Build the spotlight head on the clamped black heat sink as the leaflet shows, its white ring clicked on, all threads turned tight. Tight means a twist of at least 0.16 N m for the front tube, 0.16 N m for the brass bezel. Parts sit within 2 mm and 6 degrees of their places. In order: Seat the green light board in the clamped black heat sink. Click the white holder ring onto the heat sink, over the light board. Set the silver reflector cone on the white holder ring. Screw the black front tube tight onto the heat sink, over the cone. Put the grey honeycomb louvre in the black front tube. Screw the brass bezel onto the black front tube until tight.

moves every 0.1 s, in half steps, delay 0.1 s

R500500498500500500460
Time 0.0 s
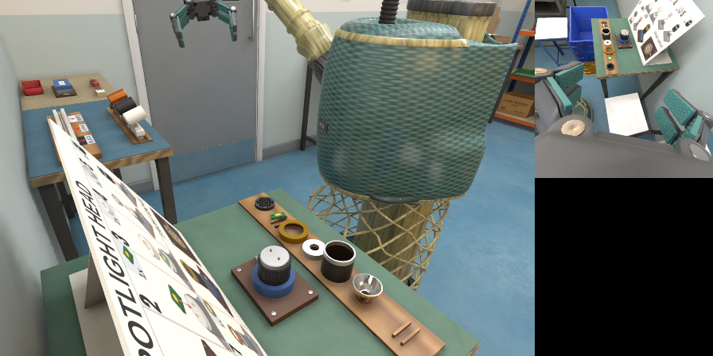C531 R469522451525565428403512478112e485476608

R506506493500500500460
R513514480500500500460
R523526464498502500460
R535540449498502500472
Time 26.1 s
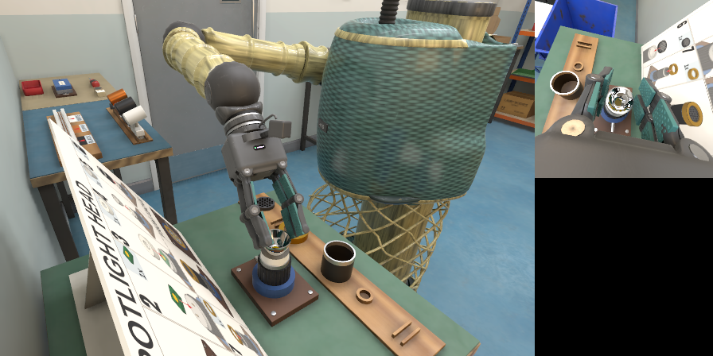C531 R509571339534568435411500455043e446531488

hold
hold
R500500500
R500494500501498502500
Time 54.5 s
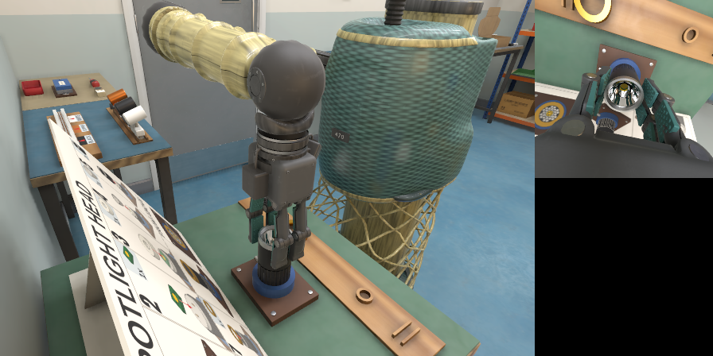C531 R509576340500600499555499417049e449518444

R502500500498566500500e501490504
R502500500499596498490
R502500500499604498500
R502500500499604498500
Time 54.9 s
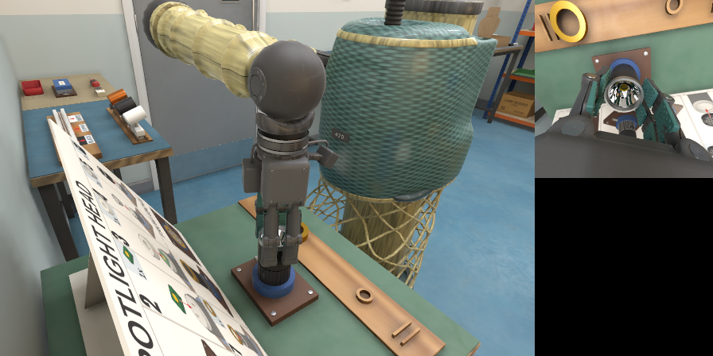C531 R509576340500600499506499400049e450516444

R502500500498602500500
R502500500498604500500
R502500500498604500500
R502500500498604500500
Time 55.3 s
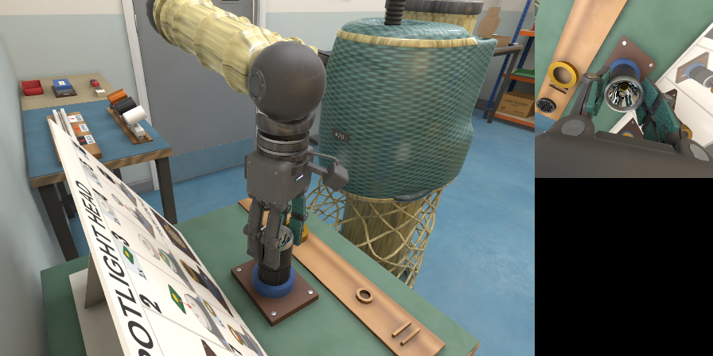C531 R509576340500600500435500424049e452509445

R502500500496604499500
R502500500496604499500
R502500500498606500500
R502500500500610500500
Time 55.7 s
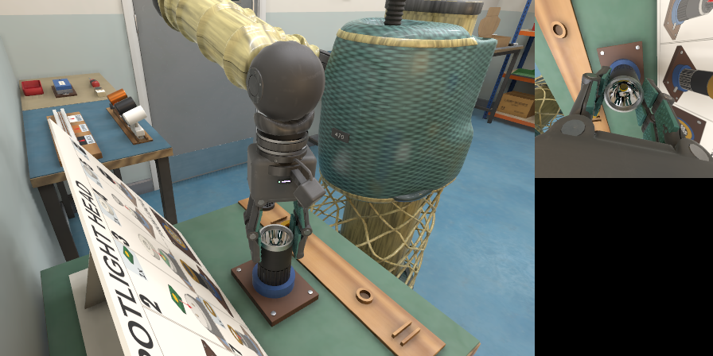C531 R508576340500600499400500493049e456501446

R502500500498610500500
R502500500498608500500
R502500500498608500500
R502500500499610498500
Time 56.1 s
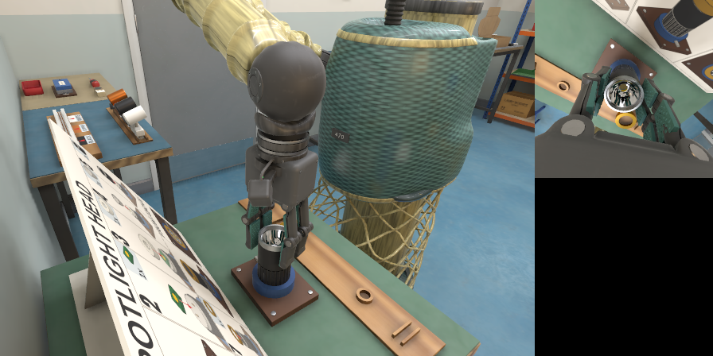C531 R508576340500600500427500569049e462492446

R502500500499610498500
R502500500498608500500e544448504
R502500500498610500500
R502500500496608499500
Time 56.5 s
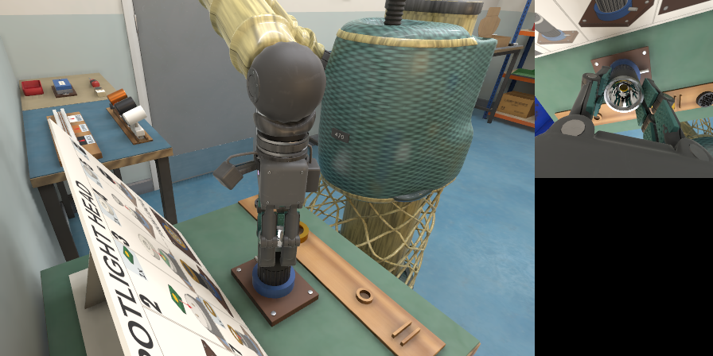C531 R508576340500600500501500600049e470481446

R502500500496608499500
R501500502498602501500
R501500502498564501500
R502500500498524501500
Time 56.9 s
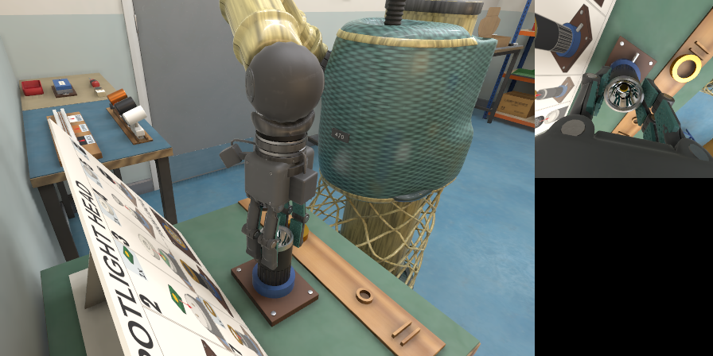C531 R508576340501600500569499572049e481472446

hold
hold
R502500500498498501513
hold
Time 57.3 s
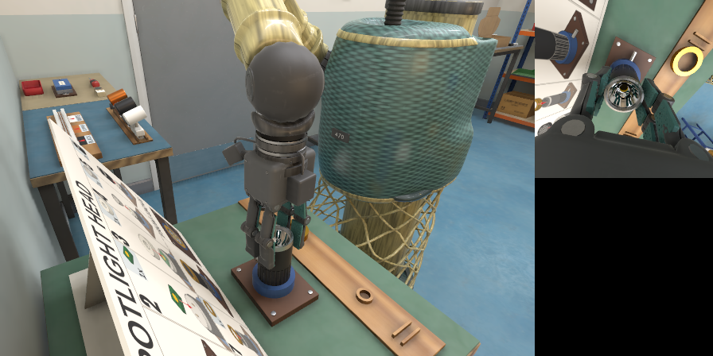C531 R508576340501600500573499569049e482471446

hold
hold
R500500502500492500500
R500500502500456500500
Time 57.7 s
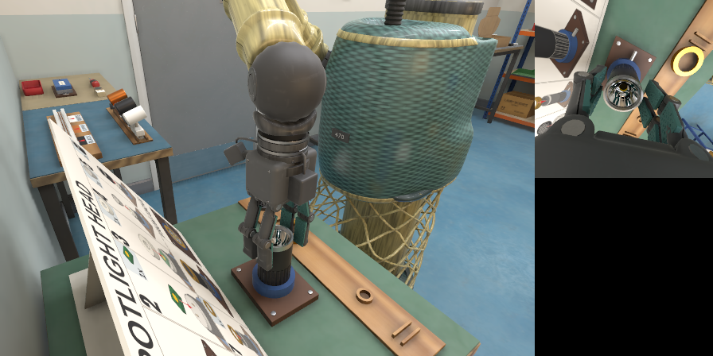C531 R509576340500600499572500570062e483470446

R500500500500418502500
R500500498501400502500
R500500500502396500500
R502500500500396500500
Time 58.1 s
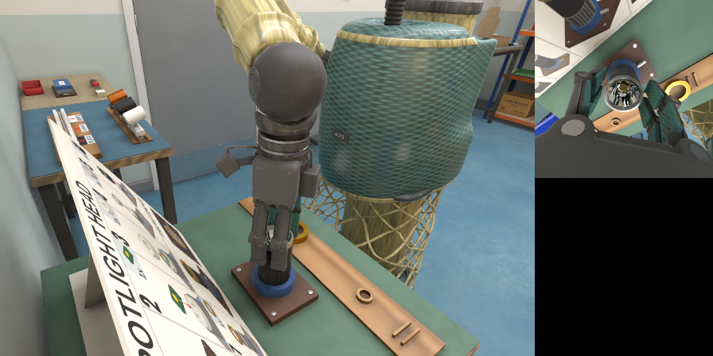C531 R509576340500600500519500598062e475477447

R500500500500396500500
R500498498502398500500
R500500498501396502500
R500500500500396502500
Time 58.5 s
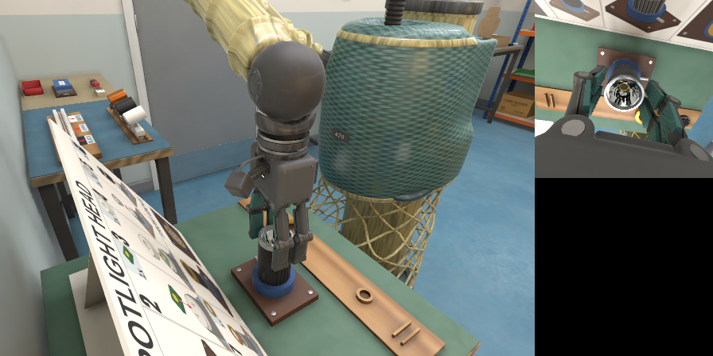C531 R509576340500600500444500583062e465487447

R500500502500396500500
R502500500502396500500
R500500498501396502500
R500500498500398502500
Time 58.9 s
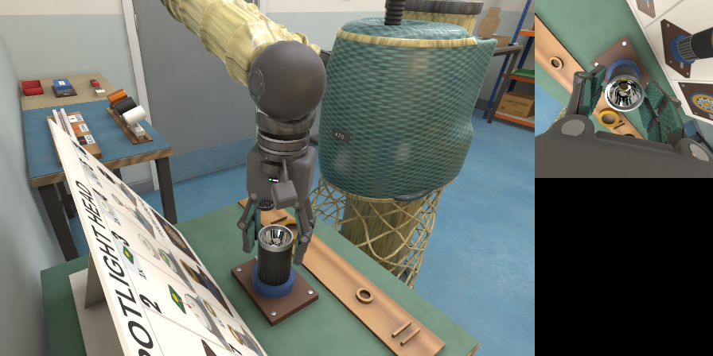C531 R509576340500600499404500528062e458496446

R500500500500396500500
R500500502502396500500
R502502500501396502500
R502500500501396502500
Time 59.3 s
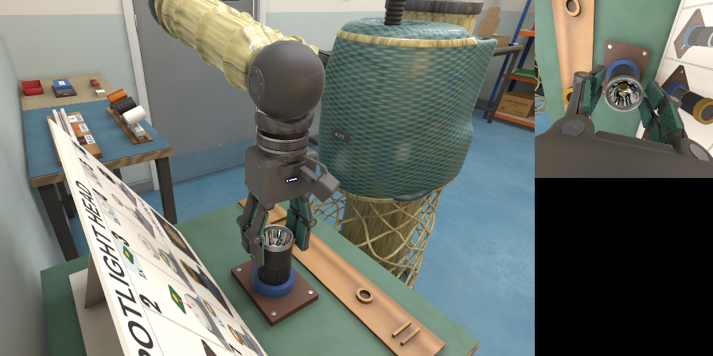C531 R508576340500600499417499444062e454505446

R500500500502396500500
R500500500502396500500
R500500500500396502500
R500500500500396502500
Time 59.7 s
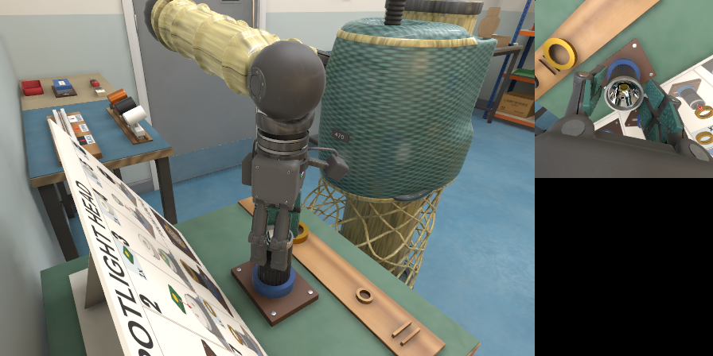C531 R509576340500600499482499402062e451512445

R500500500502396500500
R500500500502396500500
R502500499501402502500e493532494
R502498500500440502500
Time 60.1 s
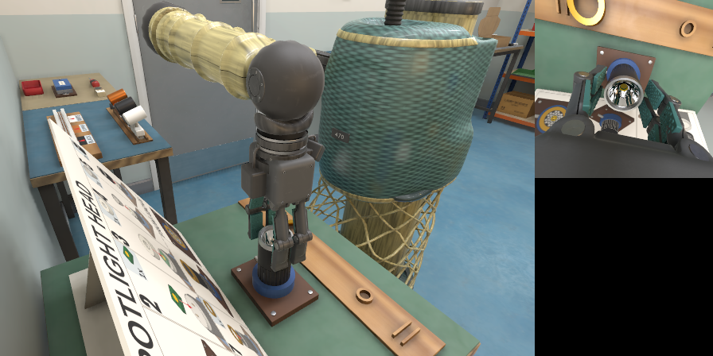C531 R508576340500600499556499417062e449518444

R500500500500480500500
R500500500
R502500500500500500481
hold
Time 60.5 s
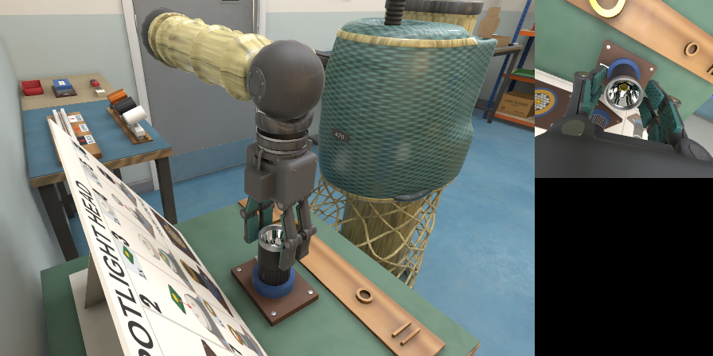C531 R509576340500600499570499429062e448521443

hold
hold
R500500498500508500500
R500500498500544500500
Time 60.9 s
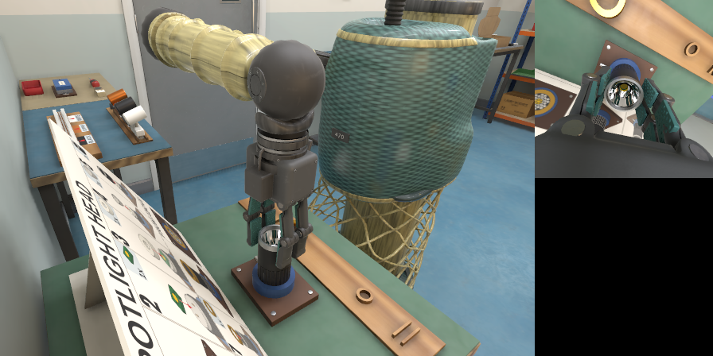C531 R509576340500600499570499428049e448521443

R500500500498582500490
R500500500499600498500
R500500500499604498500
R500500500499606498500
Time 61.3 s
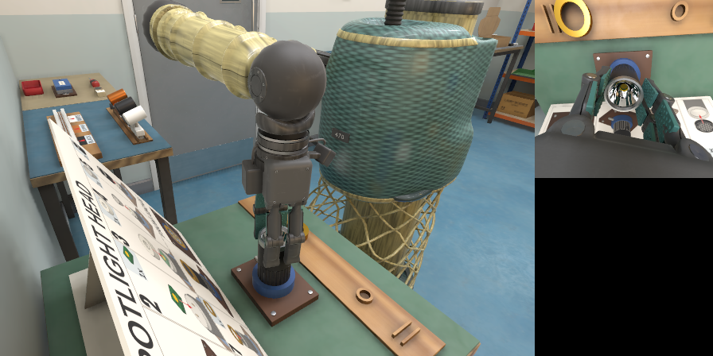C531 R509576340500600500516500401049e449517444

R502500500498604500500
R502500500498604500500
R502500500496604499500
R502500500496604499500
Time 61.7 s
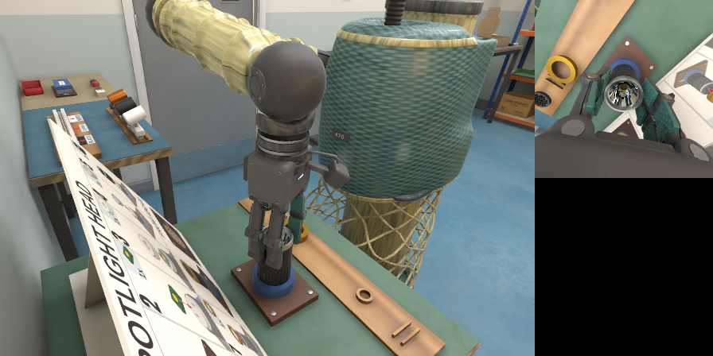C531 R509576340500600500441500419049e452510444

R502500500498604500500
R502500500498606500500
R502500500498608500500
R502500500498608500500
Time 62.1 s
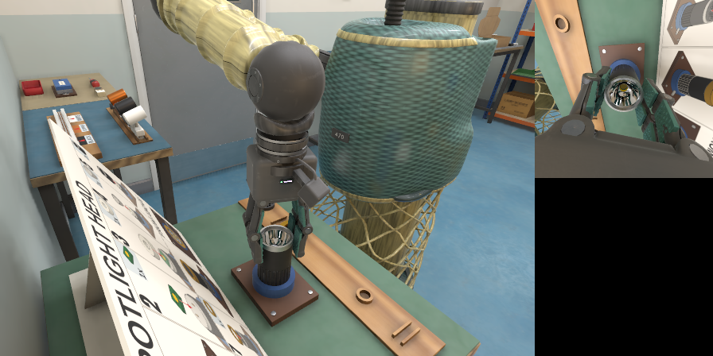C531 R508576340500600500401500485049e455502445

R502500500498608500500
R502500500498610500500
R502500500498610500500
R502500500498608500500
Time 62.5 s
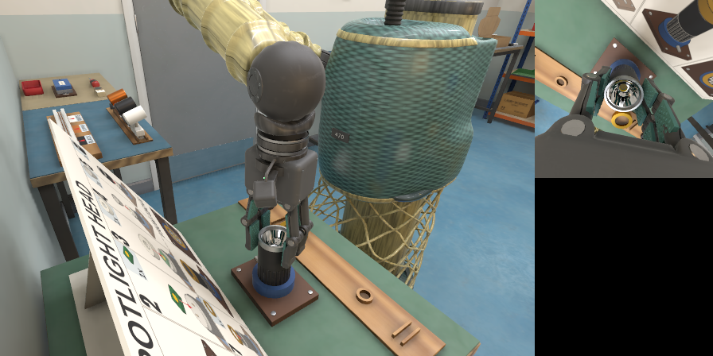C531 R508576340500600500422500562049e460493446

R502500500498610500500
R504500501498608500500
R504500501498610500500
R504500501496610499500
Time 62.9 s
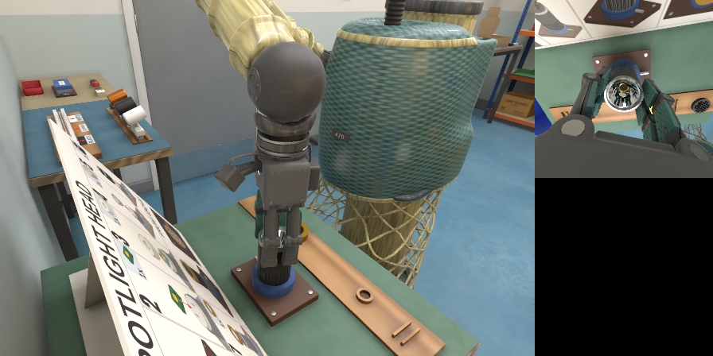C531 R508576340500600500492500600049e468483446

R504500501496610499500
R502500500498584500500e545458502
R502500500498544500500
R502500500500516500500
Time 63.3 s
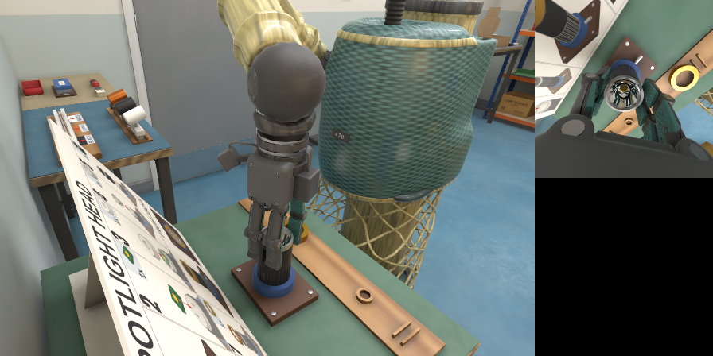C531 R508577340500600499554500584050e478474446

hold
hold
R501500502500506500513
hold
hold
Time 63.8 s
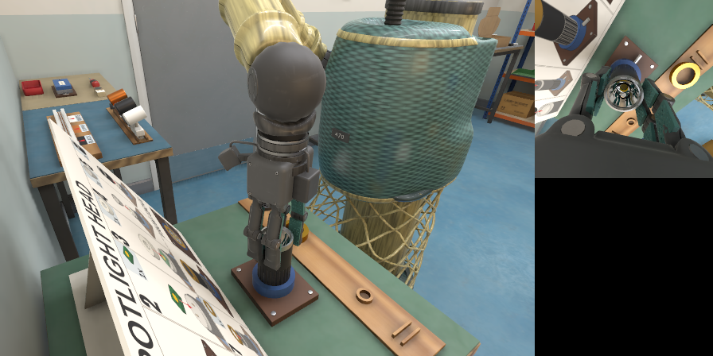C531 R508577340500600499556501583051e479473447

R502498500
R500490500
R500476502
R498458516501488502500
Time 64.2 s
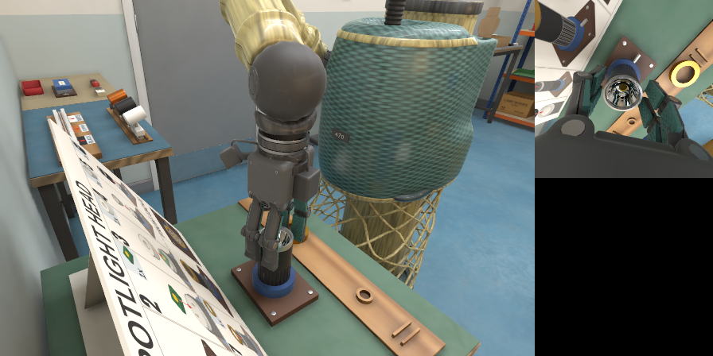C531 R509576340500600499558501582063e479473447

R496446536506466510500
R493454556508440518500
R493474572509420525500
R491496580505408530492
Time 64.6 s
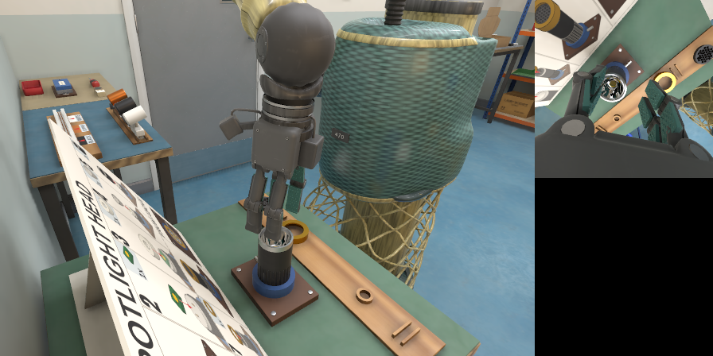C531 R508566347493600501536501593063e479468453

R489510582501406531500
R490518580497406530500
R492524578491406529500
R493530574486408525500
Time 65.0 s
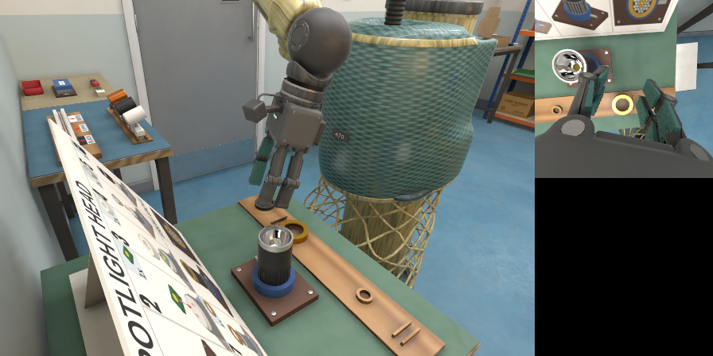C531 R506568365473596489467501594055e475461468

R493532572482408523500e435508600
R494534568479408518500
R494534568476412513500
R497534565475416509500
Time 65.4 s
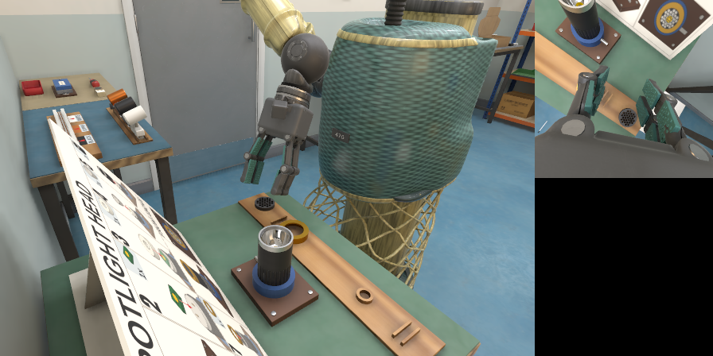C531 R504575380475587457413500550055e461462489

R498536561476418505500
R495534554479428501500
R497524540484446498500
R498514524490466498500
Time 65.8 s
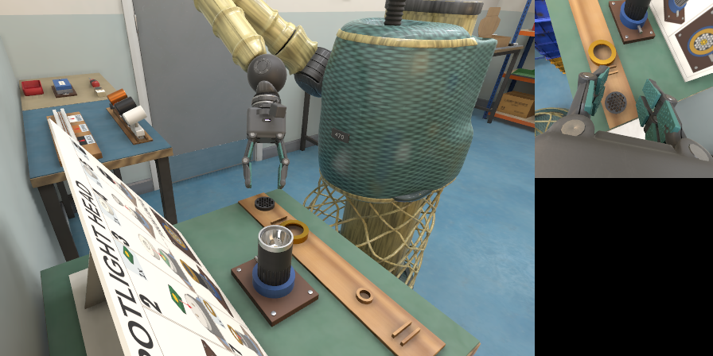C531 R504583394505576435400500491055e442477515

R500508508
hold
R500500498500500498500
hold
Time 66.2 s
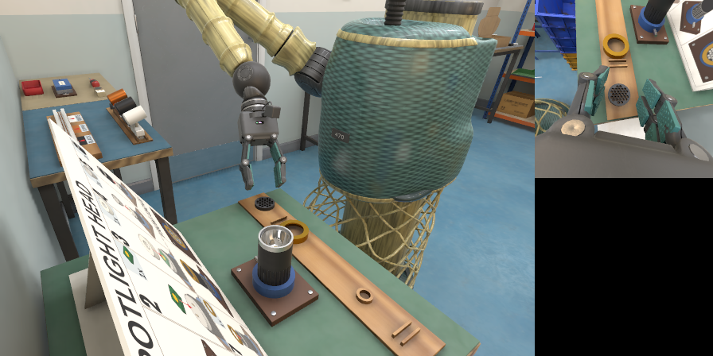C531 R504584397516573433403500476055e439481522

hold
R503512486
R508524475
R507530479
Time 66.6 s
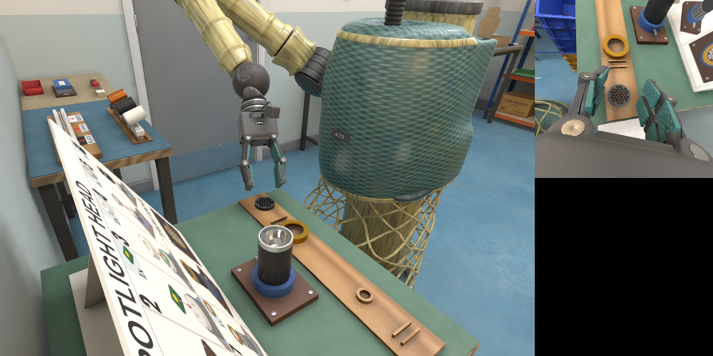C531 R504585396517573433403500476055e438482520

R502528490
R500518500
R500506500
hold
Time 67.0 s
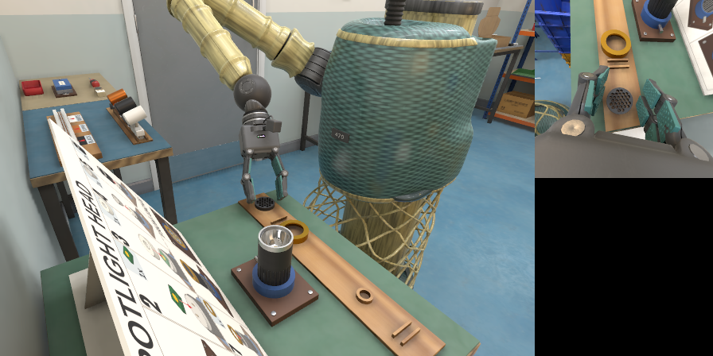C531 R505591394517573433403500476055e434488515

hold
R500500500500500500485
hold
hold
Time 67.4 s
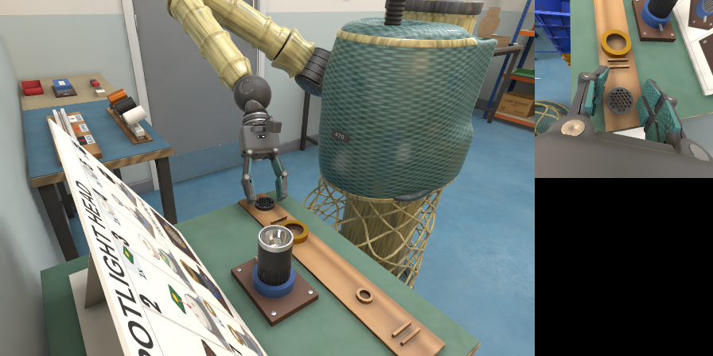C531 R505591393517573433403500476053e434489515

hold
R501492496
R501476488500500500495
R503460470
